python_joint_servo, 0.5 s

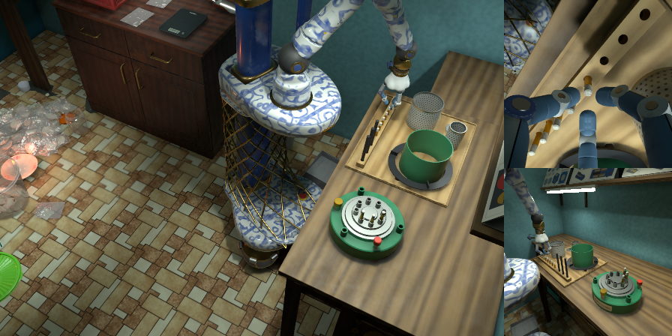R joints -61 33 -2 118 2 29 27, 265 351 92, 0 1 -100, 86 51 1, 19, tips 0 -18 146, 15 9 146, -15 8 146. Torso joints 588. Base. Camera 1014 -939 1340, -51 40 -76, 62 78 0
arm.servo_j([-1.073, 0.583, -0.035, 2.053, 0.041, 0.499, 0.473])
arm.gripper.move(0.019)
arm.move_thumb(0.000, -0.018, 0.146)
arm.move_index(0.015, 0.009, 0.146)
arm.move_middle(-0.015, 0.008, 0.146)
torso.move(0.588)
base.move(0.000, 0.000, 0.000)

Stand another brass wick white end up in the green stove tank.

arm.servo_j([-1.069, 0.637, -0.031, 2.051, 0.043, 0.447, 0.471])
arm.move_thumb(0.000, -0.017, 0.146)
